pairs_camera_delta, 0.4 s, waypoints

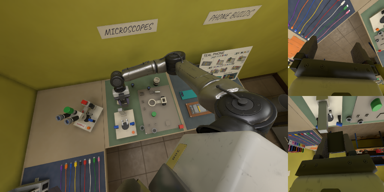R -131 38 688, 10 76 64, 96 -24 13, 40. L -367 404 383, 0 36 93, 64 -71 28, 94. Base. Head -50 69. Camera 1646, 0 -36 -93

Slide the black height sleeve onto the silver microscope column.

R: position x=-39 y=+30 z=+6 rotation rx=-0.8 ry=+2.1 rz=+3.3 grip=-10 | L: position x=+0 y=+0 z=+0 | head pan=+0.1 tilt=+0.0
